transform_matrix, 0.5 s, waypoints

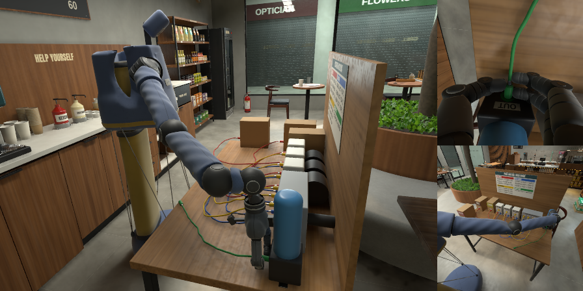R 618 -1096 32, 10 -4 -99, 23 97 -2, 8, tips 0 -18 158, 15 11 160, -15 14 158. Base. Camera 542 -1743 637, -5 94 -34, 100 4 -5
matrix: -0.969 0.228 0.097 0.618 0.224 0.973 -0.045 -1.096 -0.105 -0.022 -0.994 0.032; gripper: 0.008; thumb: 0.000 -0.018 0.158; index: 0.015 0.011 0.160; middle: -0.015 0.014 0.158
base: 0.000 0.000 0.000

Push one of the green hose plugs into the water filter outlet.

matrix: -0.970 0.224 0.093 0.620 0.221 0.974 -0.041 -1.095 -0.100 -0.019 -0.995 0.032; gripper: 0.028; thumb: 0.000 -0.025 0.159; index: 0.015 0.025 0.160; middle: -0.015 0.024 0.160
base: 0.000 0.000 0.001
